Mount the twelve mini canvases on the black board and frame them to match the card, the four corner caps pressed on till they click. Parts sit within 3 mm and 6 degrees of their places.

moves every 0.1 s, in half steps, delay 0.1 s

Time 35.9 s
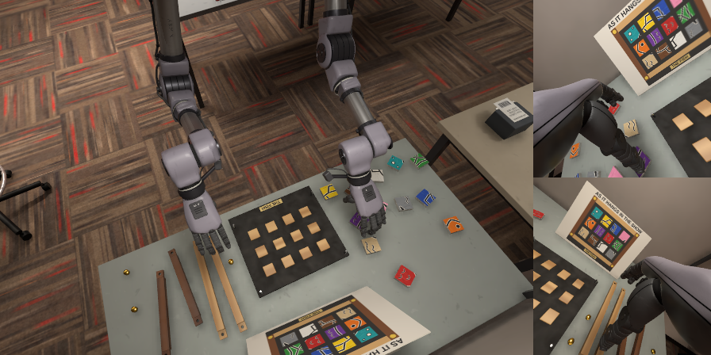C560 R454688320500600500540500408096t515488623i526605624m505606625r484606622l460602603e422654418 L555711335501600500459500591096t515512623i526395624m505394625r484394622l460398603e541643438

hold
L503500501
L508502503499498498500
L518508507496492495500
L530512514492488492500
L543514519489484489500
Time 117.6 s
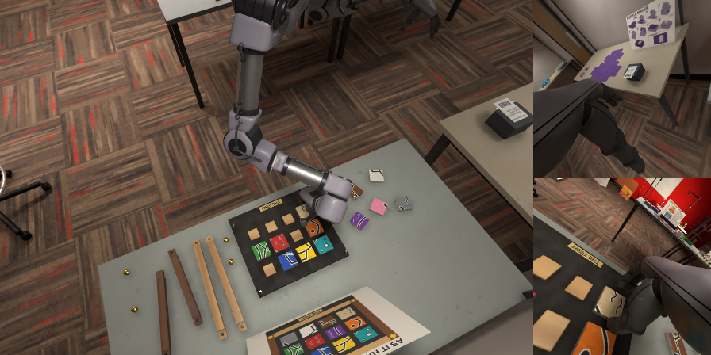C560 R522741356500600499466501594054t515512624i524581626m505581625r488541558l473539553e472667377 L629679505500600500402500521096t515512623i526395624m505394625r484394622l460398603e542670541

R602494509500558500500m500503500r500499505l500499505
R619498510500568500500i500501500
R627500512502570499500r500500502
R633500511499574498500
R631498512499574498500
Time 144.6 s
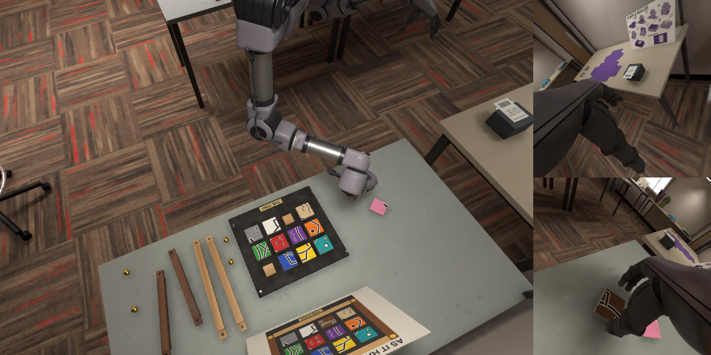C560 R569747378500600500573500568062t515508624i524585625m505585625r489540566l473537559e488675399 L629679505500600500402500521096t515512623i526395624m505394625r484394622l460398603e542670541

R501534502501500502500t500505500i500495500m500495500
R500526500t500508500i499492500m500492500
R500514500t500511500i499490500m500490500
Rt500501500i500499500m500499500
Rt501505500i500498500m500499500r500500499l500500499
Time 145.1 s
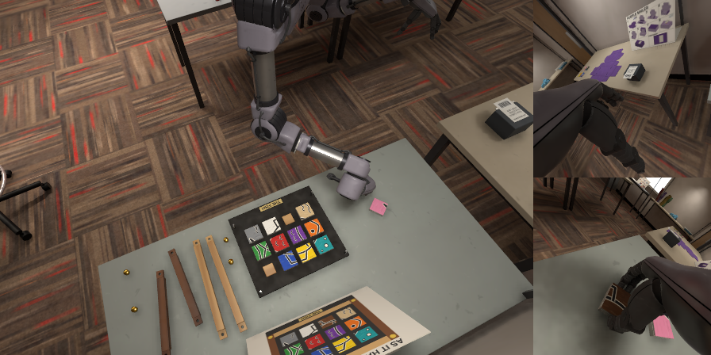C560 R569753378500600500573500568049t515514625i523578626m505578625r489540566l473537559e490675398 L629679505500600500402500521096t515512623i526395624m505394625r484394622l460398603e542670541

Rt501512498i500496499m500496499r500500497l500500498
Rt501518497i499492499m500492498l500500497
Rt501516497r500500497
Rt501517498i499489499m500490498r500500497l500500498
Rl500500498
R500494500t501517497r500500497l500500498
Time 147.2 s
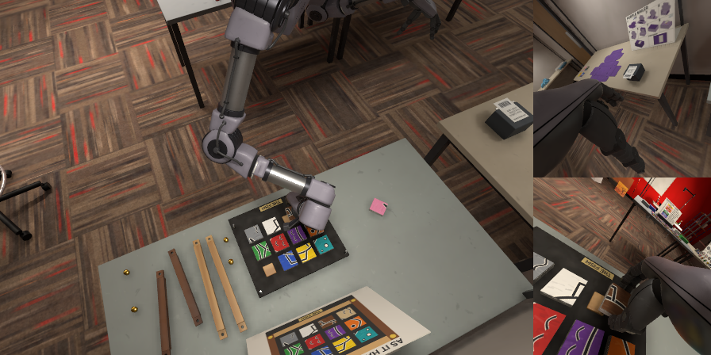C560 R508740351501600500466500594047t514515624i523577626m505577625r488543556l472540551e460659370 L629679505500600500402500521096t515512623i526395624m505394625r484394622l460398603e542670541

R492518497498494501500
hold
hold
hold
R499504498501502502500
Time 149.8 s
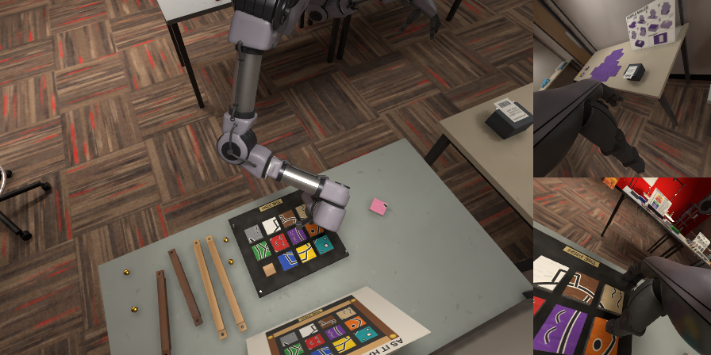C560 R529739353499600500487500599063t514507624i524586626m505585625r488541562l473538557e474665372 L629679505500600500402500521096t515512623i526395624m505394625r484394622l460398603e542671541

R639500520500544500500r500499504l500500502
R643500520500546500500
R640500519499546498500
R637500520499544498500
R634500519499542498500
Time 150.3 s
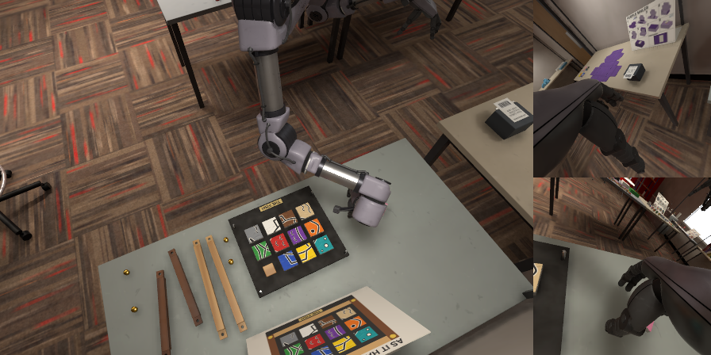C560 R568739358499600501530499596063t515508624i524586626m505585625r489540566l473538559e502669379 L629679505500600500402500521096t515512623i526395624m505394625r484394622l460398603e542671541

R615506516497536499500
R590514512497530499500
R555518507499520498500
R526518504499510498500
R507512501
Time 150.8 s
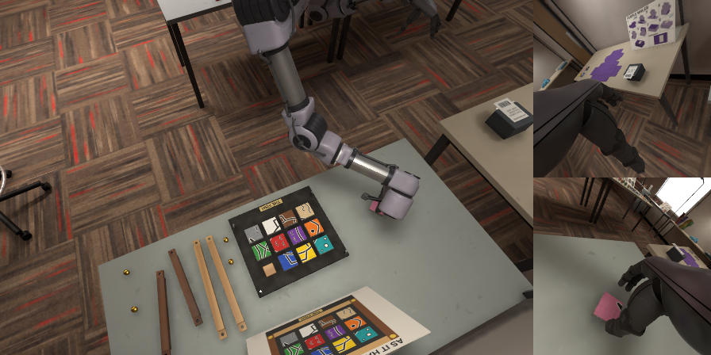C560 R589741361499600501551499586063t515508624i524586626m505585625r489540566l473538559e518666382 L629679505500600500402500521096t515512623i526395624m505394625r484394622l460398603e542671541

hold
hold
R499510498
R499522498498498501500
R500532500497498499500
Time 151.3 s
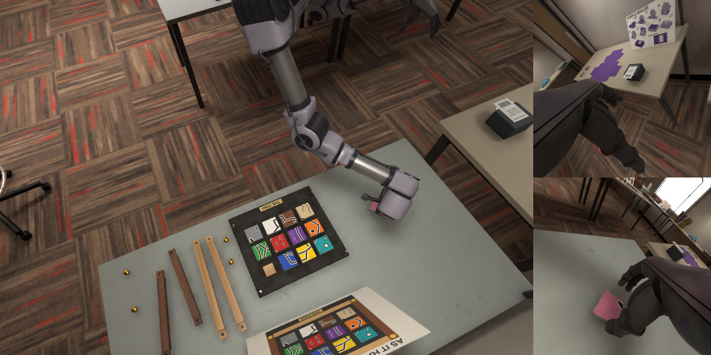C560 R589745361500600500551500586063t515508624i524586626m505585625r489540566l473538559e521665382 L629679505500600500402500521096t515512623i526395624m505394625r484394622l460398603e542670541

R501540502t500502500m500498500
R501534502t500505500i500496500m500495500
R500524500t500508500i499493500m500491500
R500512500t500511500i499490500m500489500
Rt500511500i499489500m500495500
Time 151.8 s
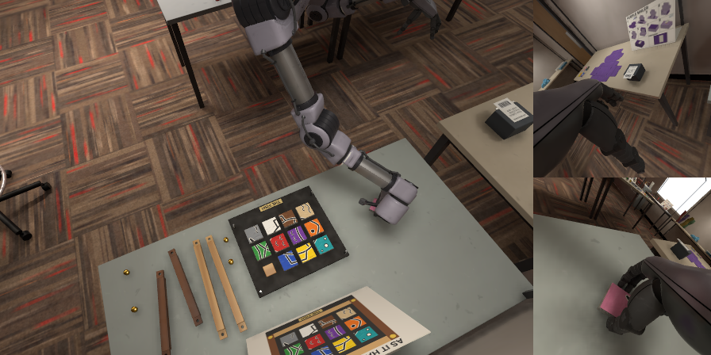C560 R589752361500600500551500586050t515514625i523579626m505578626r489540566l473538559e526662381 L629679505500600500402500521096t515512623i526395624m505394625r484394622l460398603e542670541

Rt500498500i500495500m500500499
Rt500503499i500498499m500497499
Rt501511498i500496498m500494498r500500498l500500498
Rt501519497i500494498m500491498r500500497
Rt501519497i499493499l500500497
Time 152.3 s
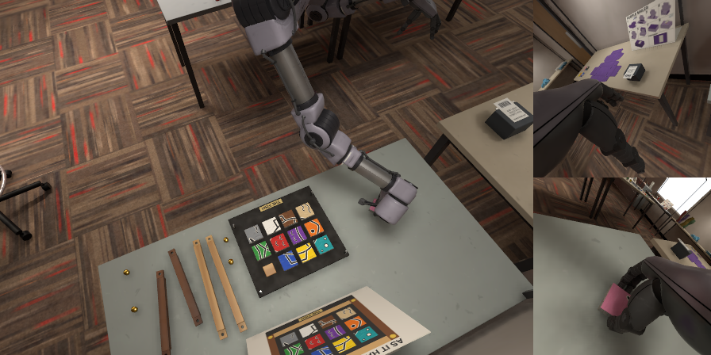C560 R589752361500600499551500586048t515514624i523577625m505577625r489540565l473538558e526663381 L629679505500600500402500521096t515512623i526395624m505394625r484394622l460398603e542670541

R500492500i499491499m500491498r500500497
R499480498500502500500m500490498r500500497l500500498
R491458495500508500500l500500498
R480442489500518500500r500500497l500500498
R460448478500540500500
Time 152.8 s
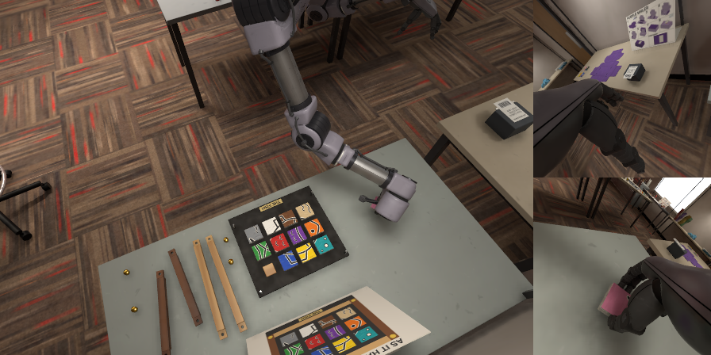C560 R587744360500600499557501583047t515515624i523577625m505576625r489540560l473538554e516667383 L629679505500600500402500521096t515512623i526395624m505394625r484394622l460398603e542670541

R443464468501560502500r500501497l500501498
R427482461501574502500
R421494457502584499500
R418500454501586497500r500501498l500501498
R417500453499588498500
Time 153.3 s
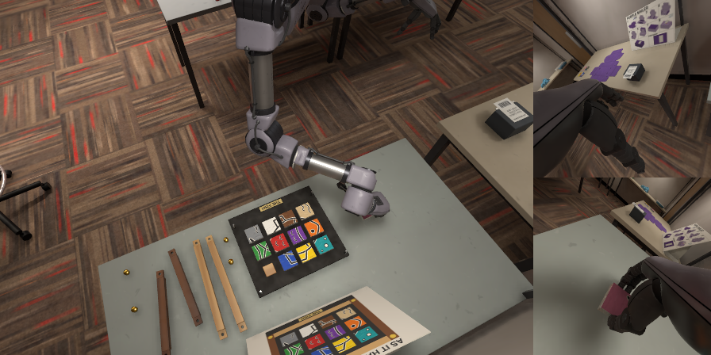C560 R568739349499600500596501526047t515515624i523577625m505576625r488542557l473539552e480671383 L629679505500600500402500521096t515512623i526395624m505394625r484394622l460398603e542670542

R422500455499584498500
R423500457499584498500
R424500458498582501500
R424502458498580501500
R427502457497578499500
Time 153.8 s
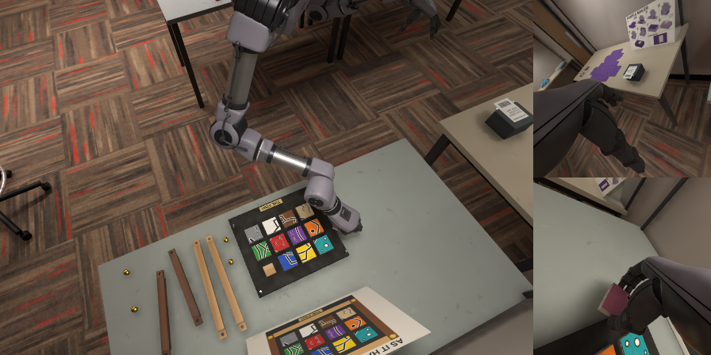C560 R549738339499600501590501457047t515515624i523577625m505576625r488542556l472539551e462668388 L629679505500600500402500521096t515512623i526395624m505394625r484394622l460398603e542670542

R426502458498580501500
R420502456498584501500
R420502454498586501500
R419502452498588501500
R416500451496590502500
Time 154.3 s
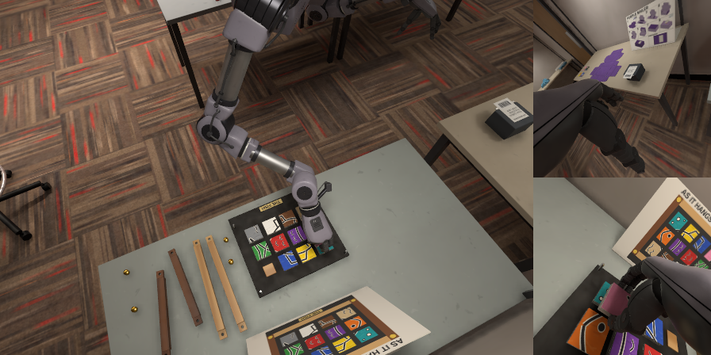C560 R526739326501600501526501403047t515515624i523577625m505576625r488542556l472539551e452664389 L629679505500600500402500521096t515512623i526395624m505394625r484394622l460398603e542670541

R414500450499592503500
R414502450499592503500
R414500450499594503500
R412500451499594503500
R416500451499588503500t502518497r500501500l500501500
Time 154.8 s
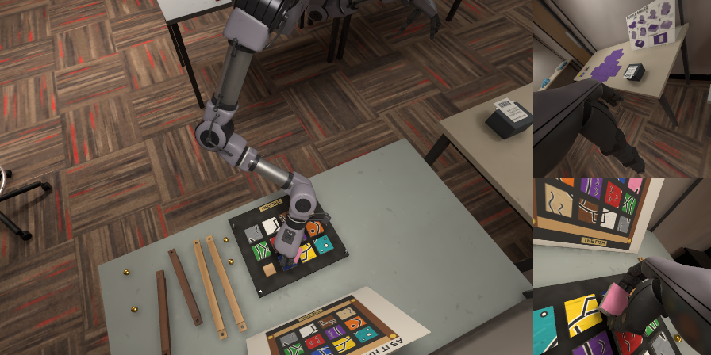C560 R504739314501600501449501414047t515515624i523577625m505576625r488542556l472539551e453662382 L629679505500600500402500521096t515512623i526395624m505394625r484394622l460398603e542670541

R422502455502582504500
R439508465502566504500
R457516475499546503500
R476520489501526502500
R490518496501510502500
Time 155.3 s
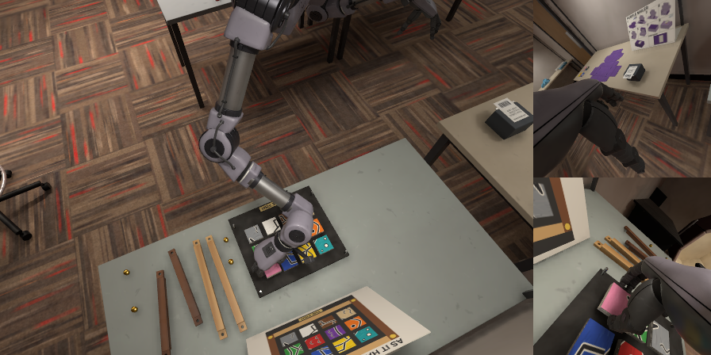C560 R488742305501600501409501459047t515515624i523577625m505576625r488543556l472540551e459659369 L629679505500600500402500521096t515512623i526395624m505394625r484394622l460398603e542670541

R497512499
hold
hold
hold
R500504500
R498510501498498501500
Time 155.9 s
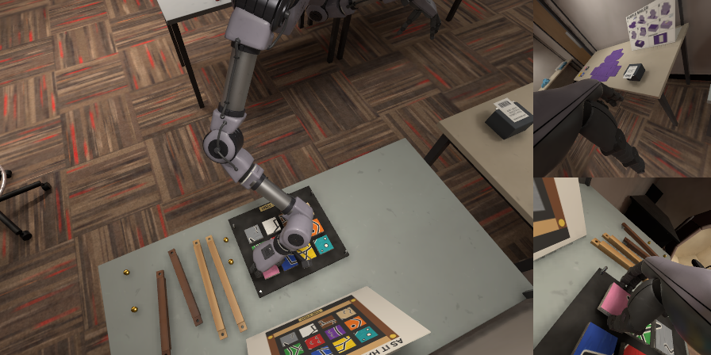C560 R487743304500600501409500459047t515515624i523577625m505576625r488543556l472540551e460660370 L629679505500600500402500521096t515512623i526395624m505394625r484394622l460398603e542670541

R498516501498496501500
R499520503
R500516500
R502512499t501514499i500494500m500492498
R500508500t500505500i500498500m500497500
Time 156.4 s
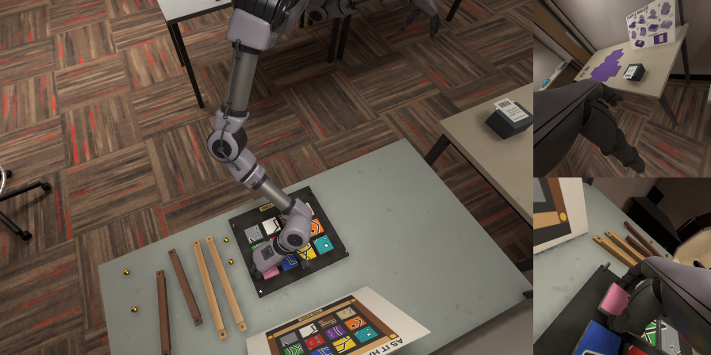C560 R487748305500600500409500458047t515515624i523577625m505576625r488543556l472540551e463662372 L629679505500600500402500521096t515512623i526395624m505394625r484394622l460398603e542670541

R500504500t500499500i500501500m500501500
hold
Ri500501500m500501500
Rt500499500i500501500m500501500
Rt500498500i500502500m500502500
hold
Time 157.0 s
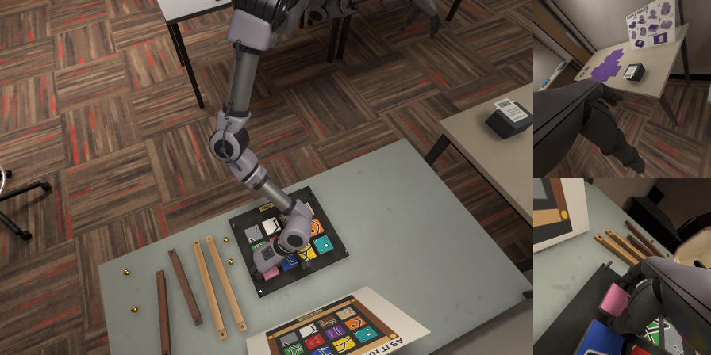C560 R487748305500600500409500458052t515512624i523579625m505579625r488543556l472540551e464662372 L629679505500600500402500521096t515512623i526395624m505394625r484394622l460398603e542670541

hold
hold
R500492500t500498500
R500480500
R493458499t500499500
R483442496t500503500i500498500m500498500r501497511l501497509
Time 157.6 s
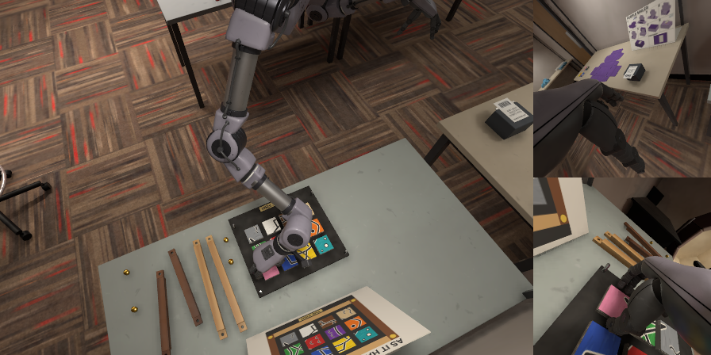C560 R487744305500600500409500458055t515510624i523580625m505580625r488543556l472540551e460660370 L629679505500600500402500521096t515512623i526395624m505394625r484394622l460398603e542670541

R456446488500502500500t500507500i500495500m500495500
R427462481t500510500m500495500
R397480472502504499500t500505500i500495500m500495500
R377494467t500504500i500495500m500495500
R370500466500504500500t500503500
